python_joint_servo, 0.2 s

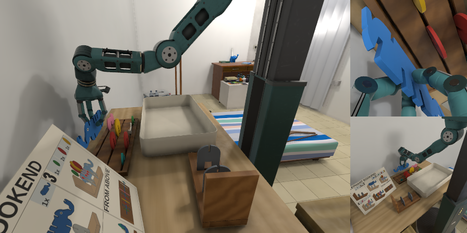R joints -20 38 58 -28 -81 -109, 595 154 126, -2 17 -99, -66 74 14, 1, tips 0 -6 151, 12 7 152, -5 3 151. Torso joints 760. Base. Camera 230 681 404, 8 -90 -42, -100 -7 -2
arm.servo_j([-0.341, 0.668, 1.021, -0.489, -1.406, -1.902])
arm.gripper.move(0.001)
arm.move_thumb(0.000, -0.006, 0.151)
arm.move_index(0.012, 0.007, 0.152)
arm.move_middle(-0.005, 0.003, 0.151)
torso.move(0.760)
base.move(0.000, 0.000, 0.000)

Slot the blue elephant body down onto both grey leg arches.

arm.servo_j([-0.341, 0.669, 0.993, -0.490, -1.384, -1.890])
arm.gripper.move(0.020)
arm.move_thumb(0.000, 0.014, 0.137)
arm.move_index(-0.016, -0.009, 0.131)
arm.move_middle(0.020, -0.012, 0.130)
torso.move(0.784)
